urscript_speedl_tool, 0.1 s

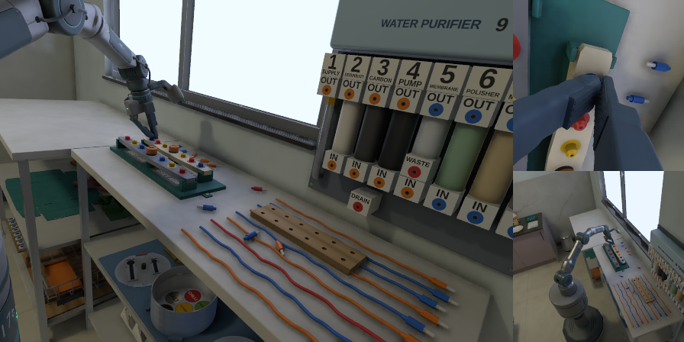R -349 290 1075, 22 95 21, 67 -31 68, 1. Base. Camera 1197, 5 33 94, 99 -15 0

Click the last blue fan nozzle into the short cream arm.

speedl(in_tool([0.001, 0.000, -0.005, 0.00, 0.00, 0.00]), a=5)
rq_move(234)
set_base([0.000, 0.000, 0.00])
